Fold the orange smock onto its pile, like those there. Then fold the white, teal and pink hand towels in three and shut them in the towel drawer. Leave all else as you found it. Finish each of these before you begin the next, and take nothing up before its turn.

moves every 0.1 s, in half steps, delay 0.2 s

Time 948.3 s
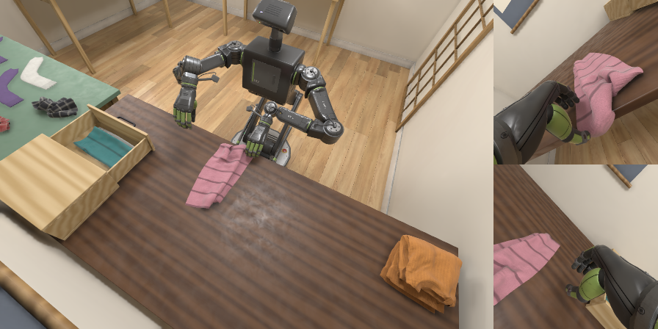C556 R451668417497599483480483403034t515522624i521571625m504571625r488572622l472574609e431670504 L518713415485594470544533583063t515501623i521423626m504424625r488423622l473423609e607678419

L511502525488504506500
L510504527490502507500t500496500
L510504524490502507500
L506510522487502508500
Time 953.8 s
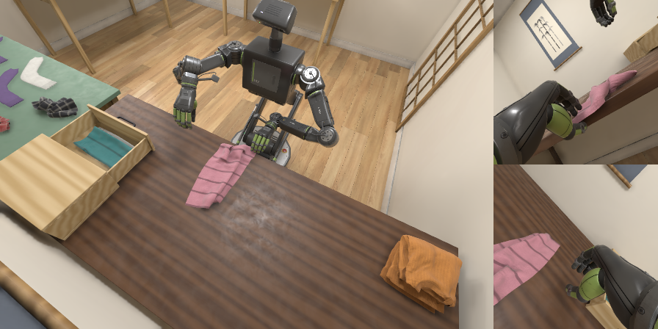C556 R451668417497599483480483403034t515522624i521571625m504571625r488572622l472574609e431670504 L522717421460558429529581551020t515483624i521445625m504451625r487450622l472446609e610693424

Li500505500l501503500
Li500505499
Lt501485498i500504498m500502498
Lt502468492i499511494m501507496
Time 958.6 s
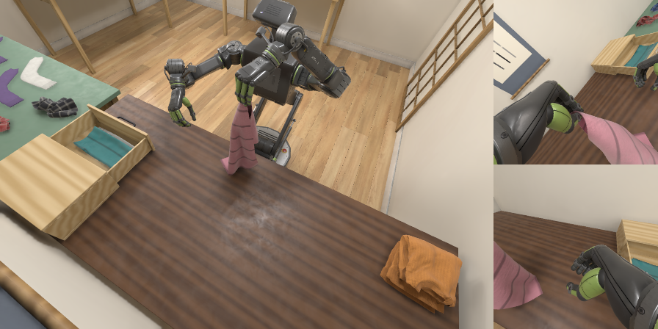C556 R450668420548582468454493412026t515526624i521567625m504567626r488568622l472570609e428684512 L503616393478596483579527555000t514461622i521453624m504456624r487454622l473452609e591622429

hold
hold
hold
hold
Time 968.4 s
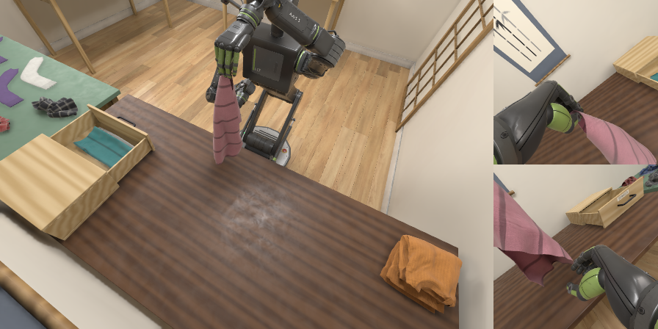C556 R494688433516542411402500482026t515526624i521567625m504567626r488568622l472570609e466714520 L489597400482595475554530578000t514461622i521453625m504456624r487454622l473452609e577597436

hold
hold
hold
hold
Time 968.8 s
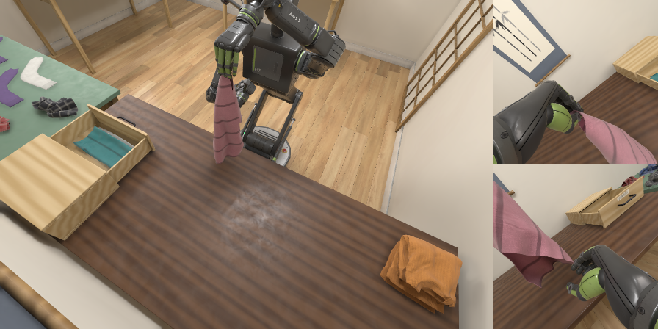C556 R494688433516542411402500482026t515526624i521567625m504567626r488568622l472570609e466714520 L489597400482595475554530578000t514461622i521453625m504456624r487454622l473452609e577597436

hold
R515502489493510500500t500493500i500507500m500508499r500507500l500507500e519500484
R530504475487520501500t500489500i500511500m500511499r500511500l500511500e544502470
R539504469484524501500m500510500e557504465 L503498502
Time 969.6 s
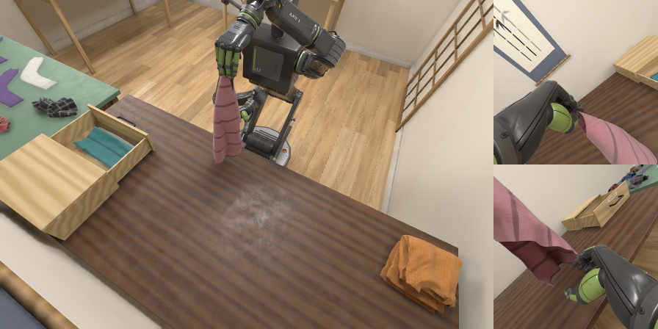C556 R502689425500531405400500500047t515516624i521578625m504578625r488578622l472581609e477715513 L489597400482595475554530578000t514461622i521453625m504456624r487454622l473452609e577597436

R527504455489522502500e535468444
R523504450489522502500e536462442
R519504452489520502500e537460448
R513502472493512500500e525474469
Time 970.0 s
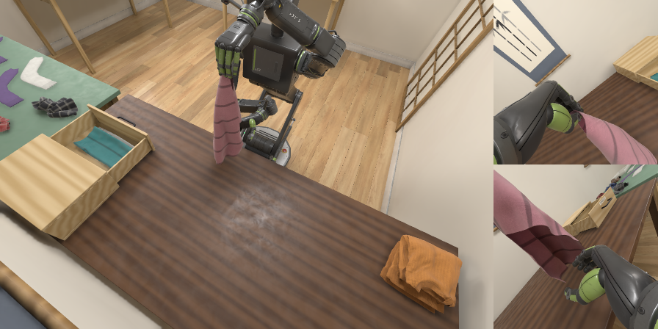C556 R508690414480520404402499520048t515515624i521578625m504578626r488579622l472581609e488708499 L489597400482595475554530578000t514461622i521453625m504456624r487454622l473452609e577597436

hold
R498498503500500500500
hold
hold
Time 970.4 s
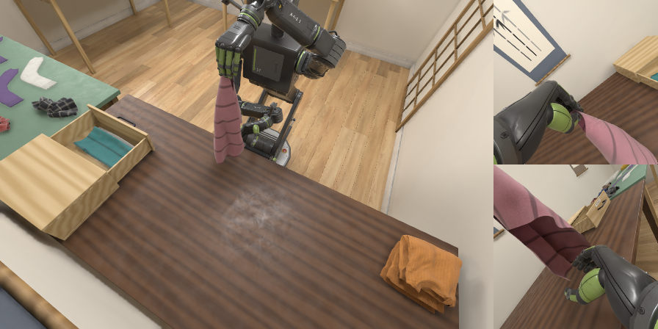C556 R509690410475517405403500525048t515515624i521578625m504578626r488579622l472581609e491705495 L489597400482595475554530578000t514461622i521453625m504456624r487454622l473452609e577597436

hold
hold
hold
hold
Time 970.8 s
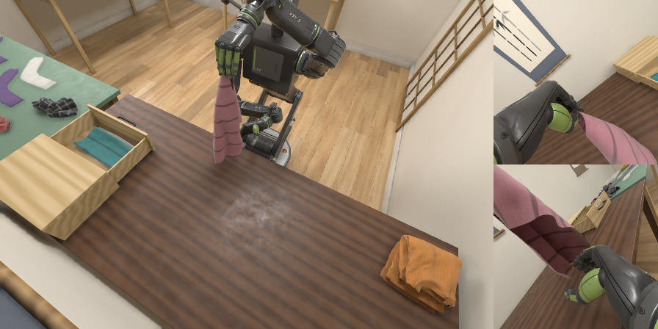C556 R509690410475517405403500525048t515515624i521578625m504578626r488579622l472581609e491705495 L489597400482595475554530578000t514461622i521453625m504456624r487454622l473452609e577597436

hold
hold
hold
hold
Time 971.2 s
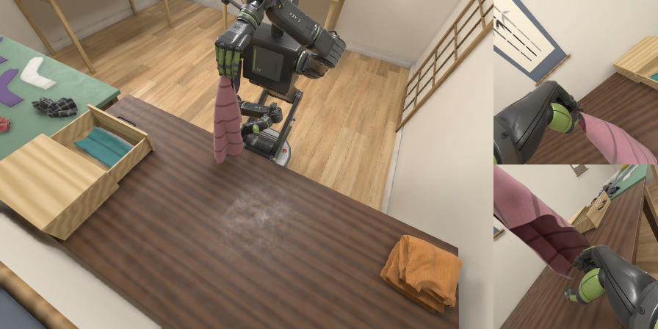C556 R509690410475517405403500525048t515515624i521578625m504578626r488579622l472581609e491705495 L489597400482595475554530578000t514461622i521453625m504456624r487454622l473452609e577597436

hold
hold
hold
hold
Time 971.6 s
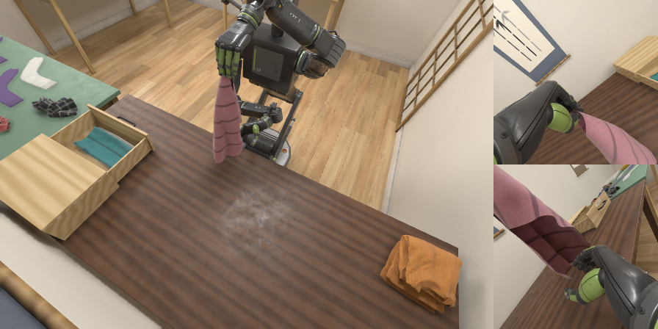C556 R509690410475517405403500525048t515515624i521578625m504578626r488579622l472581609e491705495 L489597400482595475554530578000t514461622i521453625m504456624r487454622l473452609e577597436

hold
hold
hold
R494498488t500505500i500495500m500495500r500495500l500496500e494488488
R487498473e485474477
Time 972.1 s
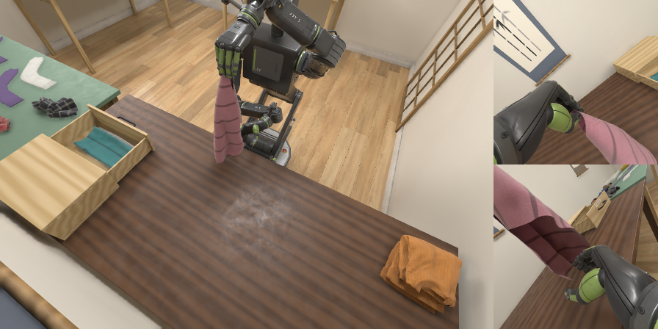C556 R509690410475517405403500525048t515515624i521578625m504578626r488579622l472581609e491705495 L489597400482595475554530578000t514461622i521453625m504456624r487454622l473452609e577597436

R484498467t500505500m500495500r500495500l500496500e483468473
R483498468t500501500i500500501m500499500r500497500l500496500e484468474
R483498468t501508499i500496500m500497499r500498500e486470475
R484496471502500501500t500502500i500498500m500499500e487470476
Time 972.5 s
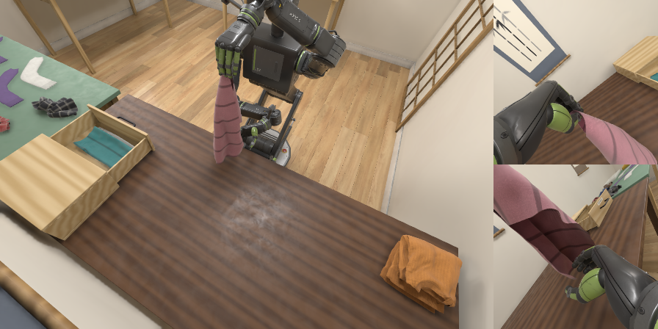C556 R507691405475517405403500525039t515520624i521574625m504573626r488574622l472577609e489700491 L489597400482595475554531578000t514461622i521453625m504456624r487454622l473452609e577597436

R490496483t501508499i500495499m500496499e493480485
Rt500498500i500499500m500500501
Ri500501500
Ri500501500m500501500
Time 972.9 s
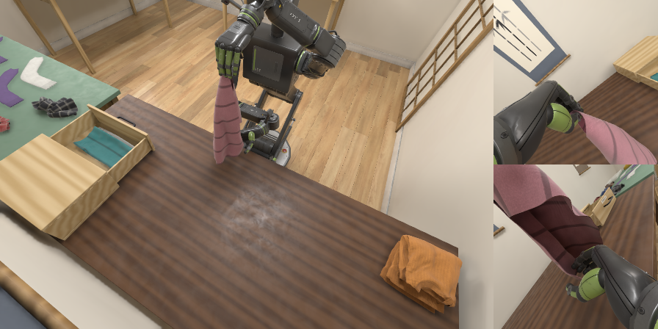C556 R504690399475517405403499526032t515524624i521571625m504571625r488572622l472574609e486694487 L489597400482595475554530578000t514461622i521453625m504456624r487454622l473452609e577597436

Rt500498501i500501500
hold
hold
hold
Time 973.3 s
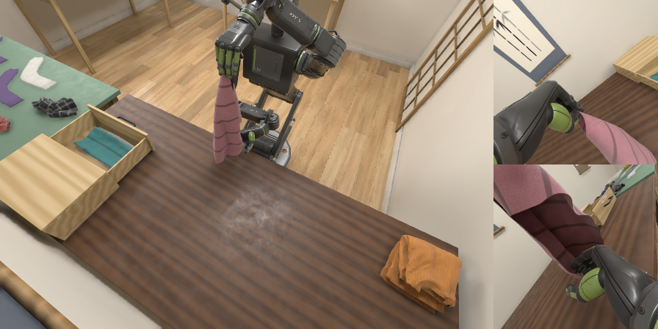C556 R504690399475518405403499526034t515522625i521571625m504571625r488572622l472574609e486694487 L489597400482595475554530578000t514461622i521453625m504456624r487454622l473452609e577597436

hold
hold
hold
hold
Rt500506500i500496500m500496500r500495500l500495500
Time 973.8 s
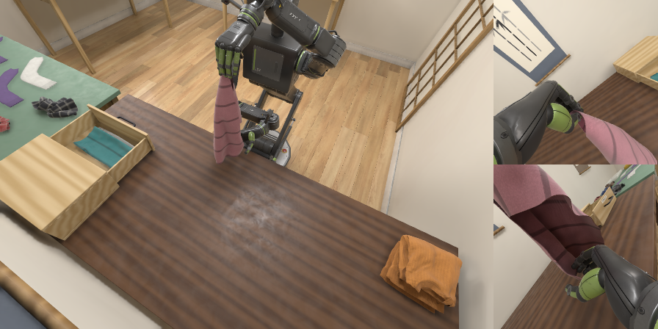C556 R504690399475518405403499526034t515522625i521571625m504571625r488572622l472574609e486694487 L489597400482595475554530578000t514461622i521453625m504456624r487454622l473452609e577597436

hold
Rt500506500i500496500m500496500r500495500
Rt500505500i500495500m500496500r500495500l500495500
Rt500505500m500496500r500495500l500495500
Rt500505500i500495500m500496500r500495500l500494500
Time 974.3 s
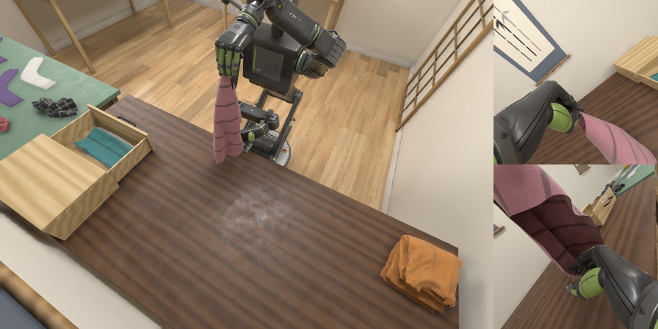C556 R504690399475518405403499526023t515529625i521566625m504566625r488566622l472569609e486694487 L489597400482595475554530578000t514461622i521453625m504456624r487454622l473452609e577597436

Rt500505500i500495500m500495500r500495500l500494500
Rt500505500i500495500m500496500r500495500l500494500
Rt500505500i500495500m500495500r500495500l500494500
Rt500505500i500495500m500495500r500495500l500494500
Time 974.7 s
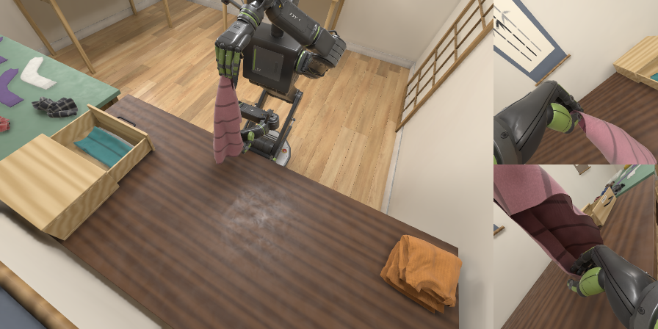C556 R504690399475518405403499526011t515534625i521560625m504561625r488560622l472561610e486694487 L489597400482595475554530578000t514461622i521453625m504456624r487454622l473452609e577597436

Rt500505500i500495500m500495500r500495500l500494500
Rt500506500i500495500m500495500r500495500l500494500
Rt499506500i500495500m500495500r500494500l500494500
Rt500506499i500494499m500495500r500494500l500495500
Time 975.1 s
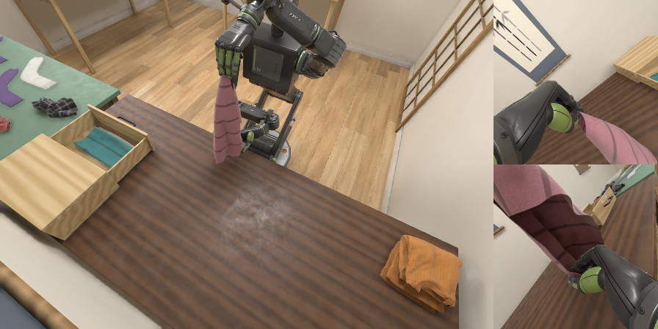C556 R504690399475518405403499526000t515540625i521555626m504555625r488554622l472554610e486694487 L489597400482595475554530578000t514461622i521453625m504456624r487454622l473452609e577597436

Rt500507499i500493499m500495500r500495500
Rt500504499i500492498m500494500
Rt500511496m500497498
Rt502530488i497483493m501491496
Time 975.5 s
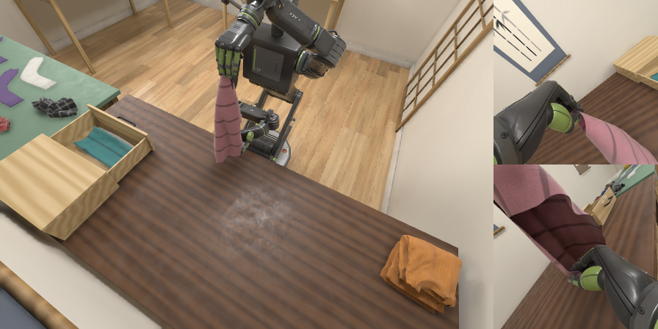C556 R504690399475518405403499526000t516540626i522553627m504551626r488548622l472549610e486694487 L489597400482595475554530578000t514461622i521453625m504456624r487454622l473452609e577597436

Rt505545477i496476488m501488493
Rt506549473i497473486m501487493
Rt507547473i501472486
hold
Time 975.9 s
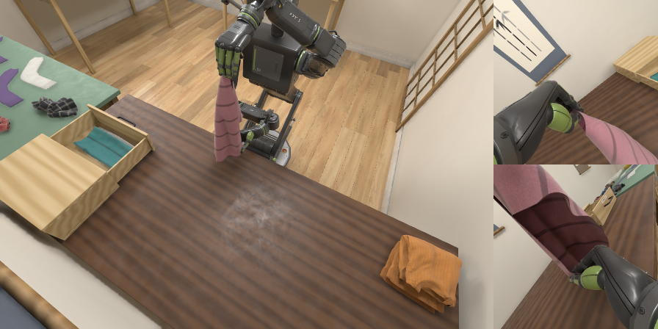C556 R504690399475518405403499526000t517543625i521553626m507551626r488547622l472549610e486694487 L489597400482595475554530578000t514461622i521453625m504456624r487454622l473452609e577597436

hold
Rm499485492
hold
hold
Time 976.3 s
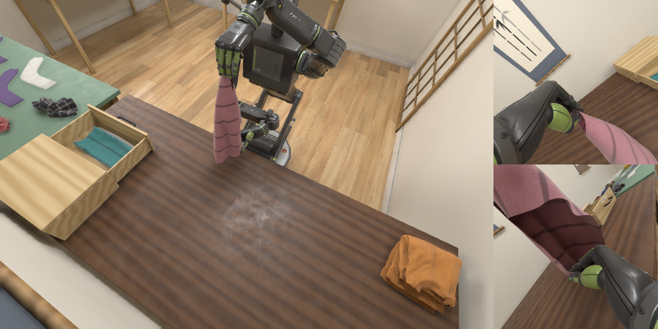C556 R504690399475518405403499525000t517544625i522553626m506550626r488547622l472549610e486694487 L489597400482595475554530578000t514461622i521453625m504456624r487454622l473452609e577597436

Rm501489493
hold
hold
hold
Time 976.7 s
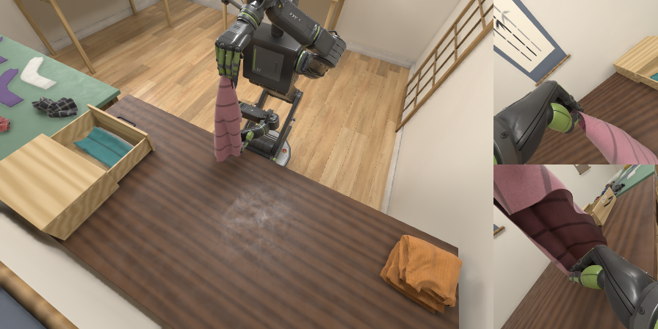C556 R504690399475518405403499525000t516545625i522553626m504547625r488547622l472549610e486694487 L489597400482595475554530578000t514461622i521453625m504456624r487454622l473452609e577597436

hold
hold
hold
hold
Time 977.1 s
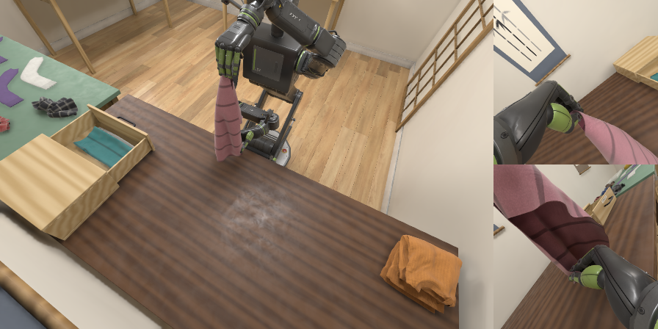C556 R504690399475518405403499525000t516545625i522553626m504547625r488547622l472549610e486694487 L489597400482595475554530578000t514461622i521453625m504456624r487454622l473452609e577597436

hold
hold
hold
hold
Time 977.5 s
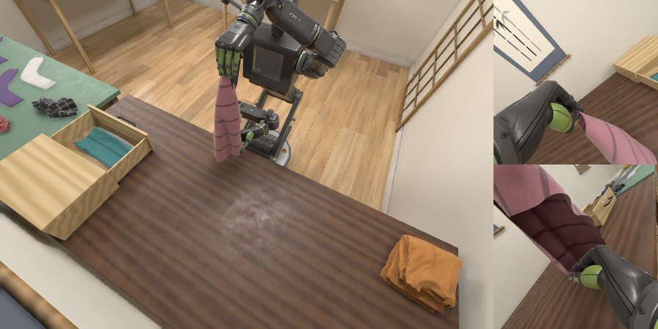C556 R504690399475518405403499525000t516545625i522553626m504547625r488547622l472549610e486694487 L489597400482595475554530578000t514461622i521453625m504456624r487454622l473452609e577597436

hold
hold
hold
hold
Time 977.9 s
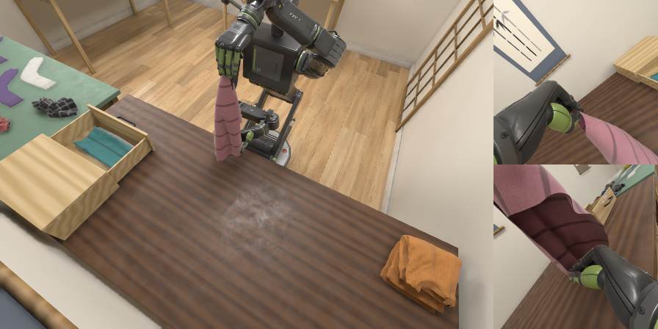C556 R504690399475518405403499525000t516545625i522553626m504547625r488547622l472549610e486694487 L489597400482595475554530578000t514461622i521453625m504456624r487454622l473452609e577597436

hold
hold
hold
hold
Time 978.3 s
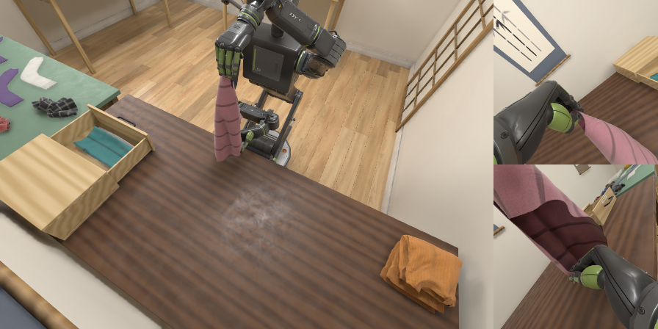C556 R504690399475518405403499525000t516545625i522553626m504547625r488547622l472549610e486694487 L489597400482595475554530578000t514461622i521453625m504456624r487454622l473452609e577597436

hold
hold
hold
hold
hold
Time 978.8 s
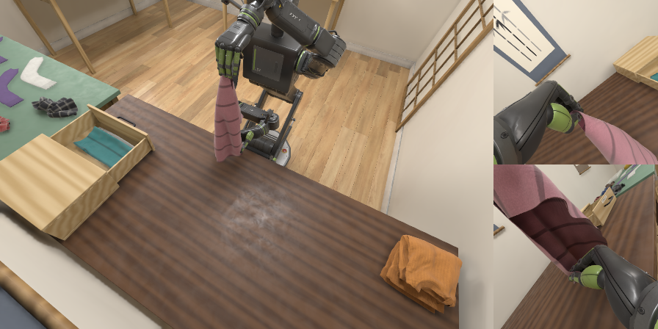C556 R504690399475518405403499525000t516545625i522553626m504547625r488547622l472549610e486694487 L489597400482595475554530578000t514461622i521453625m504456624r487454622l473452609e577597436

hold
hold
hold
hold
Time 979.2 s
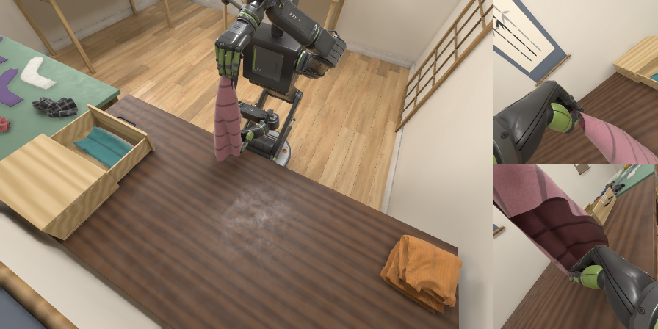C556 R504690399475518405403499525000t516545625i522553626m504547625r488547622l472549610e486694487 L489597400482595475554530578000t514461622i521453625m504456624r487454622l473452609e577597436

R503480485506496499500e494474481 L479502505499504502500
R506460467511492495500e488446465 L461504506497508500500e477502505
R506450460513490495500e487430459 L452506505497510500500e471502506
R508450461514490498500e490428463 L452504505496510502500
R511450461514488498500e494428467 L454508506496510502500
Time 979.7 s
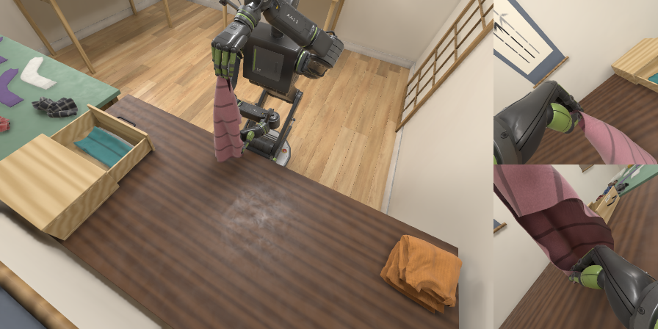C556 R505687395478522405403499523000t516545625i522553626m504547625r488547622l472549610e485689483 L485598400481595475557531576000t514461622i521453625m504456624r487454622l473452609e575597436

R511450461514488498500e499428470 L455506507498510503500
R508454464512490497500e502434477 L455506507499510502500
R509460467512490497500e504438481 L454510509497510500500
R508468471514490498500e506444485 L456514510497510500500
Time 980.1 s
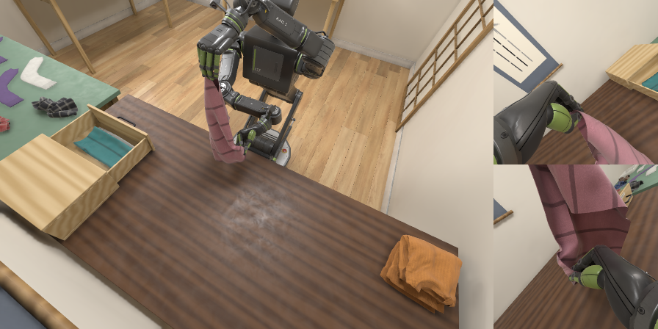C556 R508676385487533407401499514000t516545625i522553627m504547625r488547622l472549610e484670475 L474600401478594475562534571000t514461622i521453625m504456624r487454622l473452609e566599438

R509476477513492499500e508450489 L459520513499510502500
R511482481511492498500e511462491 L461524514499510502500
R511484481511492498500e512468494 L462526515499510502500
R508486481513492499500e515470493 L461526516500510500500
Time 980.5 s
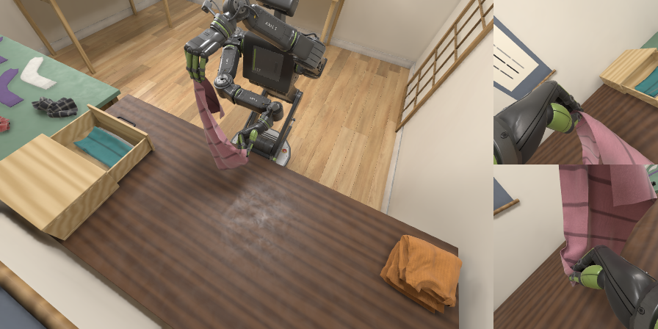C556 R510670379493542409400500508000t516545625i522553627m504547625r488547622l472549610e486659472 L464604402476594476567534565000t514460622i521453625m504456624r487454622l473452609e560601438

R510488483512494501500e517472497 L461528516500510500500
R509492487510494500500e514476498 L463528518500510500500
R507498493510494500500 L469530519500508500500
R505512506508494499500 L476534523501506498500
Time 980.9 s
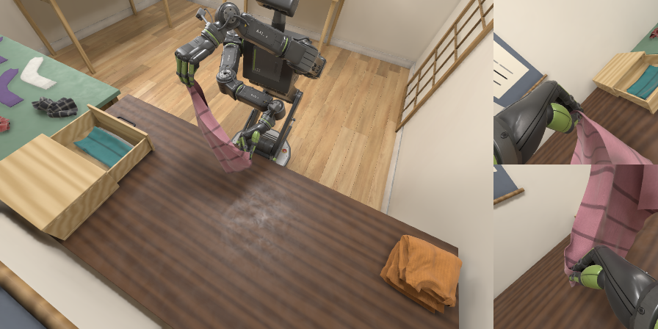C556 R512669375497549413400500503000t516545625i522554627m504547625r488547622l472549610e489654471 L457610405474594477571535561000t514460622i521453624m504456624r487454622l473452609e556604438

R505524521507494500500 L484538526502504497500
R501536530506496499500 L490540527503502495500
R500542534506496499500 L493542530503502495500
R502544536504496501500 L493544530503502495500
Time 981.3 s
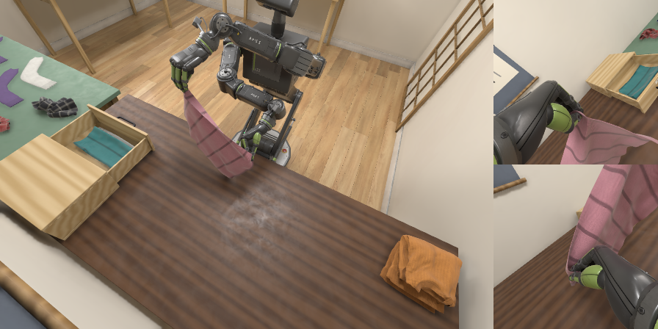C556 R514672376501555416400500499000t516546625i522554627m504547625r488547622l472549610e488654471 L451618409474594480575533558000t514460622i521453624m504456624r487454622l473452609e554608438

R502544536504498501500e477524508 L493542530505502493500
R502544536507498500500e480520508 L495542531505502493500
R500542534507496500500 L495542531503502495500
R500544534506496499500 L495544528503502495500
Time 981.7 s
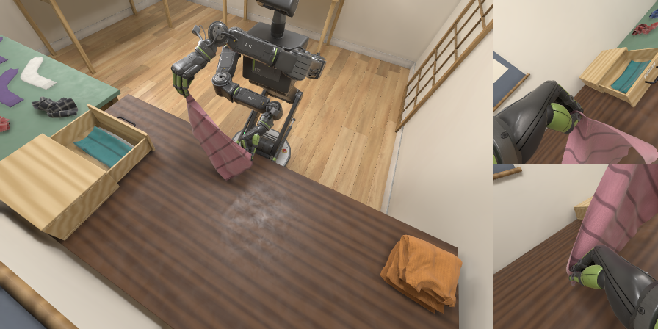C556 R514683384503558418400500496000t516546625i522554627m504547625r488547622l472549610e481661473 L450629415478596483577527558000t514460621i521453624m504456624r487454622l473452609e553611436

R503544534504496501500 L493542530506502495500e493510500
R503544534506496502500 L495544531506502495500
R503542534507496500500 L495540531503502495500
R502544536506496499500 L493542530503502495500
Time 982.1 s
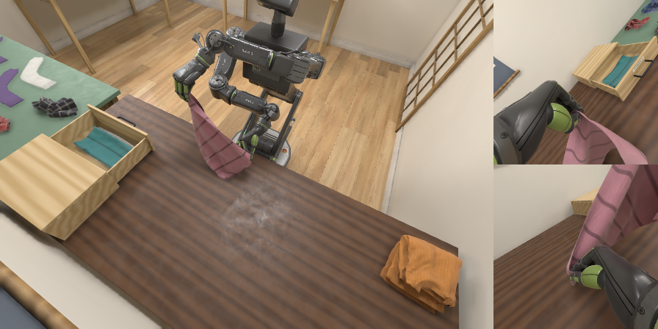C556 R514693391505561421400500494000t516546625i522554627m504547625r488547622l472549610e477667475 L449639421482597487579522557000t514460621i521453624m504456624r487454622l473452609e552613435

R501542533506496499500 L493540527503502495500
R500524520 L497524518
hold
L502496504
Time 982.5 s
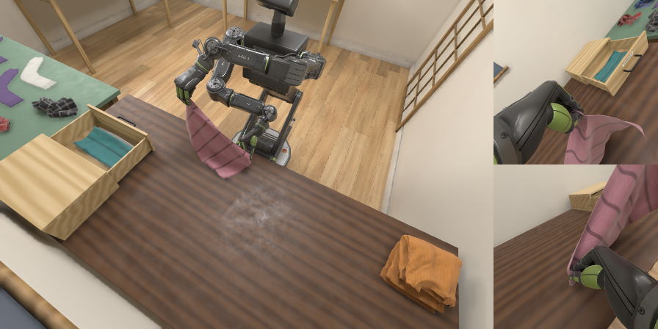C556 R515701397507564423400500491000t516546625i522554627m504547625r488547622l472549610e474672477 L448647426485598489580519557000t514460621i521453624m504455625r487454622l473452609e550616435

R503498500
hold
hold
hold
